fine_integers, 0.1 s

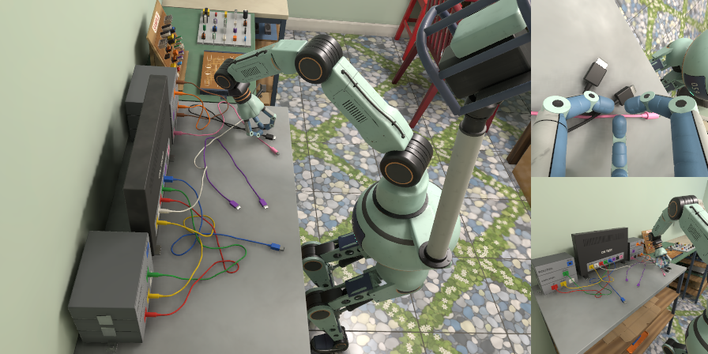R 337 -310 29, -52 7 -85, -31 92 26, 16, tips 0 -16 132, 14 8 132, -14 8 132. Base. Camera 481 931 1123, -9 -68 -73, -100 4 9
33687,-30961,2874,5044,-25578,-2378,1580,0,-1602,13226,1359,777,13216,-1394,791,13185,0,0,0

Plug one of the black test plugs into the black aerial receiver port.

32945,-30697,1574,6253,-25256,-2035,1424,0,-1502,13126,1059,577,13116,-1194,691,13085,9,2,3
